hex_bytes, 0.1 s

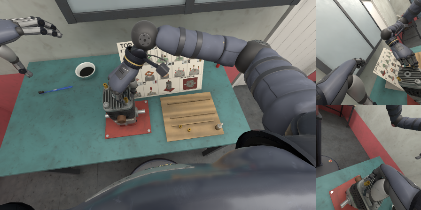R -107 464 265, 0 100 1, -79 0 -62, 11, tips 15 29 124, 15 68 126, 6 43 73, -10 40 65, -22 40 58. L -316 309 314, 30 91 30, -63 42 -65, 96, tips 15 23 117, 21 -116 117, 4 -117 119, -12 -118 115, -28 -114 94. Base. Head -16 63. Camera 732, 0 89 45, 100 0 0

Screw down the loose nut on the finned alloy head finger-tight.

7D87F0800800800800E74800800800800800800800800800800800800800800800800800800800800800000800800800800800800800800800800800800800800800800800800800800
